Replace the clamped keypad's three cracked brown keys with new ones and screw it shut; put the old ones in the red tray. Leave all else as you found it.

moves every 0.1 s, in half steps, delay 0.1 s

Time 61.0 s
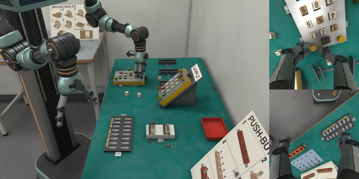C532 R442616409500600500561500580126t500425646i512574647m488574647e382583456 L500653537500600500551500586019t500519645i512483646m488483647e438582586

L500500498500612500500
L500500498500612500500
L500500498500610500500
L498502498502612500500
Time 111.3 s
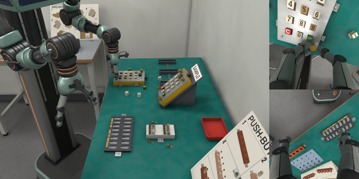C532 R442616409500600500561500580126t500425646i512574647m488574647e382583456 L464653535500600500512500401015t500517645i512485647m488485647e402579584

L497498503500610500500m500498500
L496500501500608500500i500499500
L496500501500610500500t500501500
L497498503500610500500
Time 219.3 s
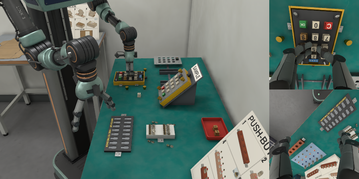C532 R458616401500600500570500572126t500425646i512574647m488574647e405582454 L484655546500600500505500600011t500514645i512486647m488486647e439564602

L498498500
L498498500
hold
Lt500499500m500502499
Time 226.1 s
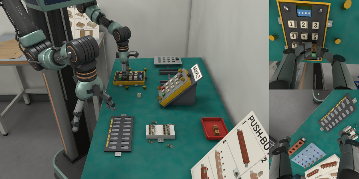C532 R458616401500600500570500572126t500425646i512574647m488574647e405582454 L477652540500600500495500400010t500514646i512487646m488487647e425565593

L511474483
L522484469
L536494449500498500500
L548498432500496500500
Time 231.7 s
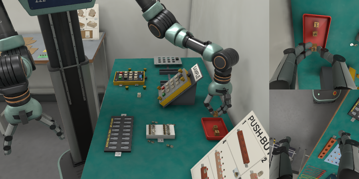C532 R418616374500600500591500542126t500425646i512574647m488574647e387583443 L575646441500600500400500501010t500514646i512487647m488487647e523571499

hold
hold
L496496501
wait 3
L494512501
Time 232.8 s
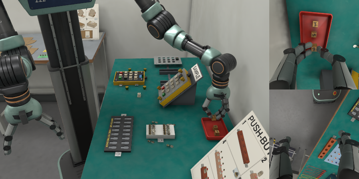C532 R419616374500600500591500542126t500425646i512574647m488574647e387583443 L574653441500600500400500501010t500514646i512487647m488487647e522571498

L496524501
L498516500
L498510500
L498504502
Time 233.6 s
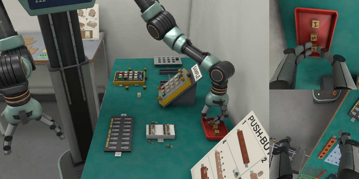C532 R419616374500600500591500542126t500425646i512574647m488574647e387583443 L574659441500600500400500502010t500514646i512487647m488487647e521570493

Lt500498499i500501499m500502499
Lt500499500i500501500m500501500
Lt500502500i500498500m500498500
Lt500503500i500497500m500497500
Lt500504500i500496500m500496500
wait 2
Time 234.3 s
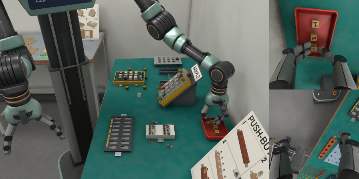C532 R419616374500600500591500542126t500425646i512574647m488574647e387583443 L574659441500600500400500502017t500518646i512484647m488484647e521570493

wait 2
L497494503
L497488503
L498482502
L498472500
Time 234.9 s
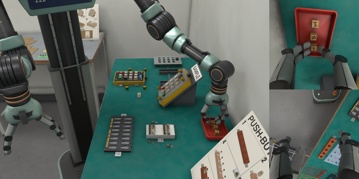C532 R419616374500600500591500542126t500425646i512574647m488574647e387583443 L574659441500600500400500502019t500519646i512483647m488482647e521571494

L498456500500502500500
L490450502500510500500
L479456505500520500500
L459466509500534500500
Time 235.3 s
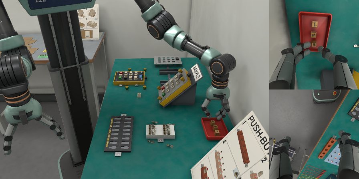C532 R419616374500600500591500542126t500425646i512574647m488574647e387583443 L573651441501600500400501505019t500519646i512483647m488482647e521572499

L434484515500552502500
L412494518500568502500
L400498518500578500500
L392498520500584500500
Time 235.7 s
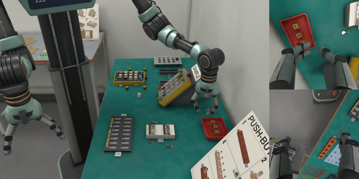C532 R419616374500600500591500542126t500425646i512574647m488574647e387583443 L560647443500600500409500541020t500519646i512483647m488482647e516577509

L390500522500586502500
L392500522500584502500
L390500522500586500500
L390498522500588500500
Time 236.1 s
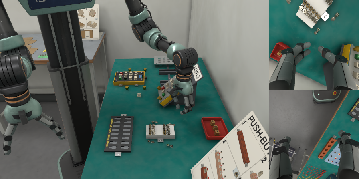C532 R418616374500600500591500542126t500425646i512574647m488574647e387583443 L537647448500600500451500587020t500519646i512483647m488482647e502583520

L390498520502588500500
L399498525502584500500
L412498530500578500500
L434500545500574502500
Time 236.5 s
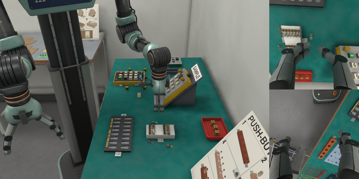C532 R418616374500600500591500542126t500425646i512574647m488574647e387583443 L514647453501600500513500599020t500519646i512483647m488482647e482586526

L454500568500578502500
L469500589500580500500
L476500604500584500500
L479500607500584500500
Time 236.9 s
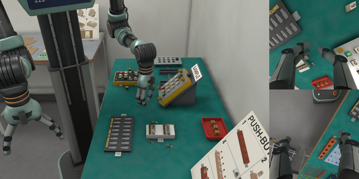C532 R418616374500600500591500542126t500425646i512574647m488574647e387583443 L503647466500600500565500576020t500519646i512482647m488482647e472583540

L479498607500584500500
L478498603502584500500
L481500590500574500500
L484504575500560500500
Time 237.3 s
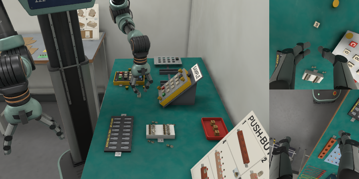C532 R418616374500600500591500542126t500425646i512574647m488574647e387582442 L498647489500600500598500522020t500519646i512482647m488482647e474570563

L488510556500546500500
L493520532500528500500
L495530515500514500500
L498528502
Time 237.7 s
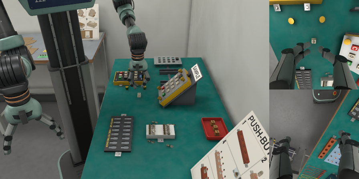C532 R418616374500600500591500542126t500425646i512574647m488574647e387582442 L496649501500600500599500486020t500519646i512482647m488482647e477560573

L500514500500502500500
hold
L498498502
hold
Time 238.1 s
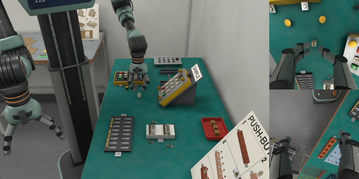C532 R418616374500600500591500542126t500425646i512574647m488574647e387582442 L496653502500600500599500484020t500519646i512482647m488482647e475562571

hold
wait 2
L498510502502494500500
L498522502502490500500
L498526502
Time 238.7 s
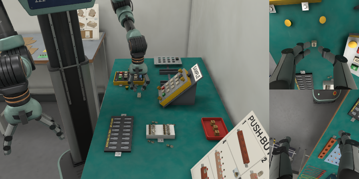C532 R418616374500600500591500542126t500425646i512574647m488574647e387582442 L496654502500600500599500486020t500519646i512482647m488482647e475562571

L498522500
L498516500
L498512500
L500508502
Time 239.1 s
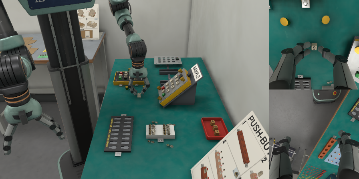C532 R418616374500600500591500542126t500425646i512574647m488574647e387582442 L496659502500600501599500488020t500519646i512482647m488482647e473564569

L500504502
hold
L498500500
hold
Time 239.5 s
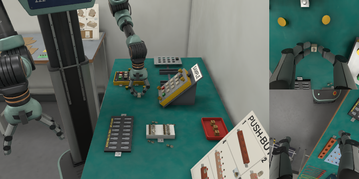C532 R418616374500600500591500542126t500425646i512574647m488574647e387582442 L496661502500600501599500488020t500519646i512482647m488482647e472565568

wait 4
L500496500
hold
hold
L498500500
hold
L498500500
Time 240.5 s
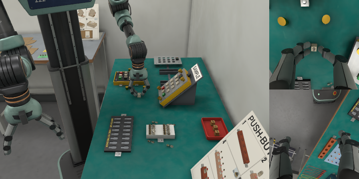C532 R418616374500600500591500542126t500425646i512574647m488574647e387582442 L496660502500600501599500488020t500519646i512482647m488482647e472565568

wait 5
Lt500494500i500506500m500506500
hold
Lt500494500i500506500m500507500
Lt500499499i500506499m500507499
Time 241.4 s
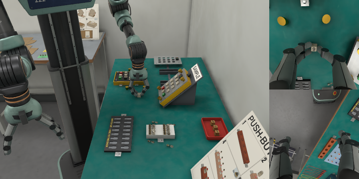C532 R418616374500600500591500542126t500425646i512574647m488574647e387582442 L496661502500600501599500488012t500515646i512486647m488486647e472565568

Lt500496498i500503498m500503498
Lt500495498m500503498
L500498502
L500494502m500502499
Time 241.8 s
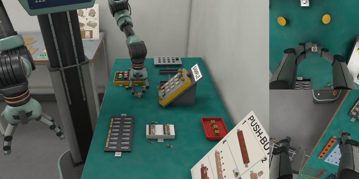C532 R418616374500600500591500542126t500425646i512574647m488574647e387582442 L496660502500600501599500488010t500515646i512487646m488487647e472565568

L498488500
L498482500
L498482502500488500500
L498484502500470500500
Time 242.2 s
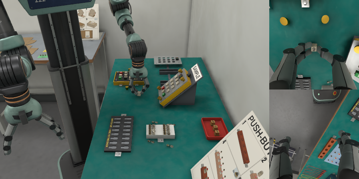C532 R418616374500600500591500542126t500425646i512574647m488574647e387582442 L496658502500600500599500489010t500514646i512487646m488487647e473564569

L498484502500450500500
L498478500500430500500
L498474500500416498500
L500474500500408498500
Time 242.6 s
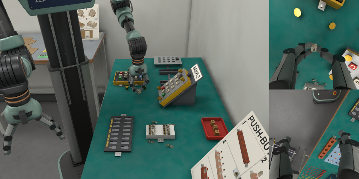C532 R418616374500600500591500542126t500425646i512574647m488574647e387582442 L496654502500600500595500532010t500514646i512487646m488487647e474563570

L500474502500408500500
L498474502500414500500
L498478502500428500500
L498484500498444500500
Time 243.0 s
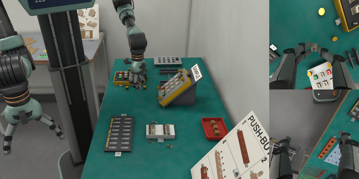C532 R418616374500600500591500542126t500425646i512574647m488574647e387582442 L496648502500600501556499583010t500514646i512487646m488487647e477560573

L498490500498464500500
L498494500500484500500
hold
hold
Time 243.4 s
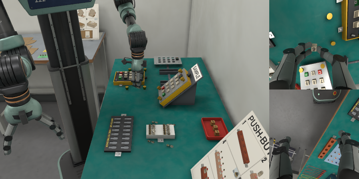C532 R418616374500600500591500542126t500425646i512574647m488574647e387582442 L496647502500600500536500593010t500514646i512487646m488487647e478559574

hold
B498499504
B492497514
B484493529
B477488543
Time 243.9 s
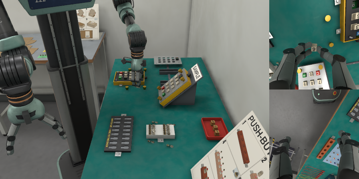C532 R421616375500600500589500545126t500425646i512574647m488574647e387582443 L495647505500600501533500594010t500514646i512487646m488487647e476559576

B470485556
B465482565
B463481570
B463481570
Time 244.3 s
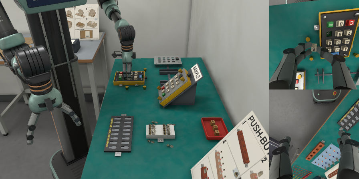C532 R430616388500600500580500560126t500425646i512574647m488574647e386583448 L480647529500600500516500599010t500514646i512487646m488487647e453559593

B464481569
B466482565
B471485556
B477488544
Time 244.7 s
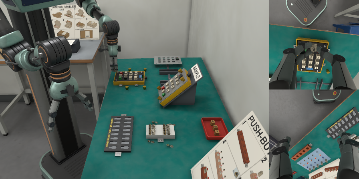C532 R439616403500600500567500575126t500425646i512574647m488574647e384582453 L460647551500600500496500600010t500514646i512487646m488487647e419559609

B485493529
B492497515
hold
hold
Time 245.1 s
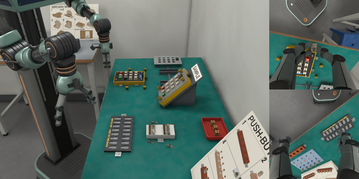C532 R441616410500600500561500580126t500425646i512574647m488574647e383582456 L450647559500600500488500599010t500514646i512487646m488487647e402559614

hold
hold
hold
hold
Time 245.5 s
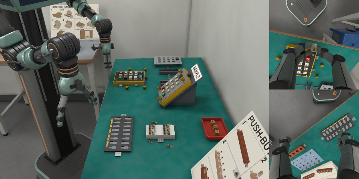C532 R442616409500600500561500579126t500425646i512574647m488574647e383582456 L451647558500600500489500599010t500514646i512487646m488487647e402559614

hold
hold
L507498494500476500500
L514498489500450500500
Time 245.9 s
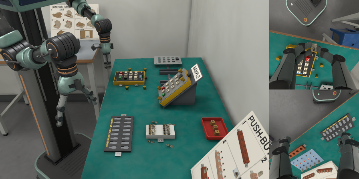C532 R442616409500600500561500579126t500425646i512574647m488574647e383582456 L451647558500600500486500599010t500514646i512487646m488487647e402559614

L521500483500424500500
L526500478500406500500
L531498475500394500500
L533498474500388500500
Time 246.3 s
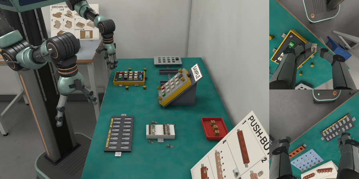C532 R442616409500600500561500579126t500425646i512574647m488574647e383582456 L456647554500600500432500573010t500514646i512487646m488487647e405564611

L532498477500388500500
L531498475500386498500
L531498475500386498500
L531498475500386500500
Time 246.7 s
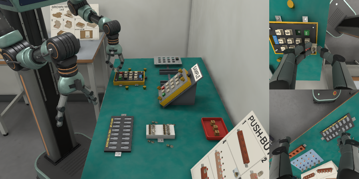C532 R442616409500600500561500579126t500425646i512574647m488574647e383582456 L464647549500600500400500498010t500514646i512487646m488487647e410570605

L533498474500386500500
L532500477500386500500
L532498477500390500500
L530500477500396500500
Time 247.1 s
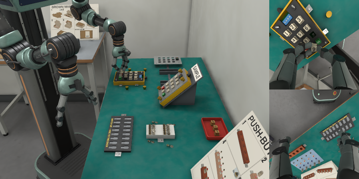C532 R442616409500600500561500579126t500425646i512574647m488574647e383582456 L471647543500600500436500423010t500514646i512487646m488487647e415575599

L522504481500416500500
L514512489500436500500
L507522494502458498500
L502528498502478498500
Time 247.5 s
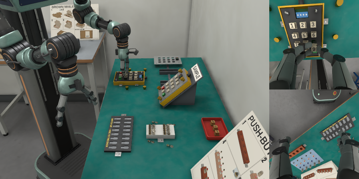C532 R442616409500600500561500579126t500425646i512574647m488574647e383583456 L476649540500600500488500401010t500514646i512487646m488487647e418579593

L498520500500490500500
L498506500
hold
hold
hold
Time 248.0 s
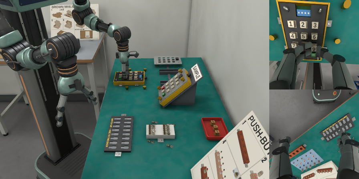C532 R442616409500600500561500579126t500425646i512574647m488574647e383583456 L477653539500600500495500400010t500514646i512487646m488487647e418580591

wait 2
L498504502500498500500
L498508502
L498508500
L498504500
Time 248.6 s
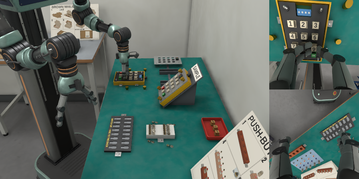C532 R442616409500600500561500579126t500425646i512574647m488574647e383583456 L476654540500600500496500400010t500514646i512487646m488487647e418580591

L498504500
L498504500
L498504500
L498504500
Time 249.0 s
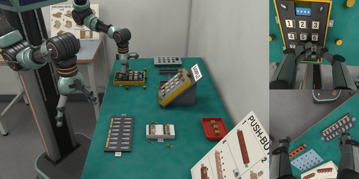C532 R442616409500600500561500579126t500425646i512574647m488574647e383583456 L476655540500600500496500400010t500514646i512487646m488487647e418580590

hold
hold
hold
Lt500498499i500501500m500502499
Lt500501500i500501500m500501500
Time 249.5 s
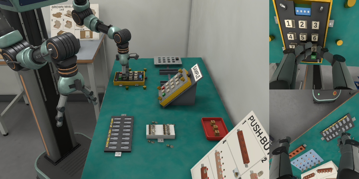C532 R442616409500600500561500579126t500425646i512574647m488574647e383583456 L476656540500600500496500400010t500514646i512487646m488487647e418580590

Lt500502500i500498500m500498500
Lt500503500i500497500m500497500
hold
Lt500501500
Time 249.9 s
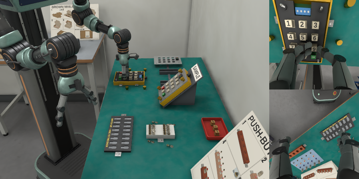C532 R442616409500600500561500579126t500425646i512574647m488574647e383583456 L476656540500600500496500400014t500516646i512486646m488485647e418580590

hold
L498494502i500498500
L498490502i500497500
L500484500i500499500
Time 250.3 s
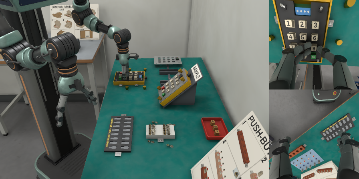C532 R442616409500600500561500579126t500425646i512574647m488574647e383583456 L476655540500600500496500400016t500517646i512484646m488484647e418580590

L498474500
L498464500
L503460503
L510464508
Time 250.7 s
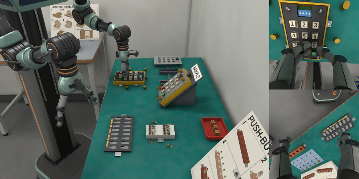C532 R442616409500600500561500579126t500425646i512574647m488574647e383583456 L476650540500600500496500400017t500517646i512483646m488484647e418579592

L522474518
L539488526
L543496527
L536498525498500498500
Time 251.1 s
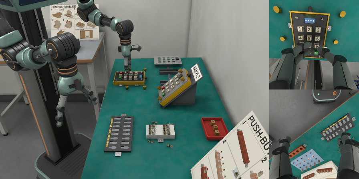C532 R442616409500600500561500579126t500425646i512574647m488574647e383583456 L481645543500600500496500400017t500517646i512483646m488484647e426577599

L522498516
L508498508
hold
hold
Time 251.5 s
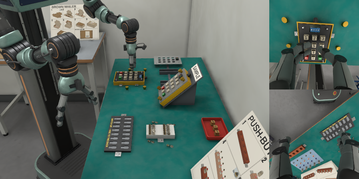C532 R442616409500600500561500579126t500425646i512574647m488574647e382583456 L487645547500600499496499400017t500517646i512483646m488484647e433573604

hold
Lt500508500i500492501m500492500
Lt500516500i500484501m500483500
Lt500524499i500476500m500476499
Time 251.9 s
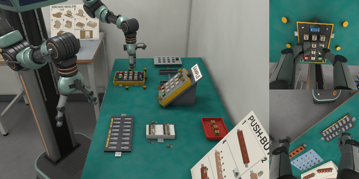C532 R442616409500600500561500579126t500425646i512574647m488574647e382583456 L487645547500600499496499400023t500521646i512480647m488481647e433573604

Lt500527500i500473500m500473500
Lt500528499i500472499m500472499
Lt500526500i500472500m500471500
Lt500525500i500475500m500475500
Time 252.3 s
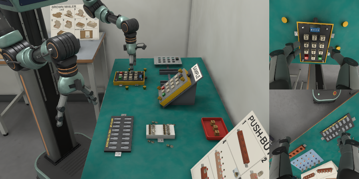C532 R442616409500600500561500579126t500425646i512574647m488574647e383583456 L487645547500600499496499400085t500552646i512450647m488450647e433573604

Li500484500
Li500489499m500489499
Lt500506499
Lt500503499
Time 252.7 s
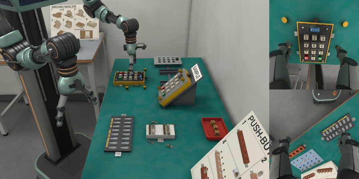C532 R442616409500600500561500579126t500425646i512574647m488574647e383583456 L487645547500600499496499400126t500572646i512428647m488427647e433573604

hold
L503498503
L518498516
L536498533
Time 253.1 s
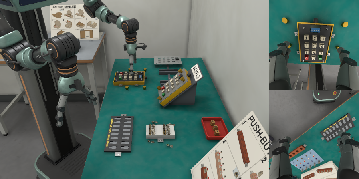C532 R442616409500600500561500579126t500425646i512574647m488574647e383583456 L488645547500600499496499400126t500575645i512426647m488426646e433573604

L554498549
L567498561
L574498567
L575498569
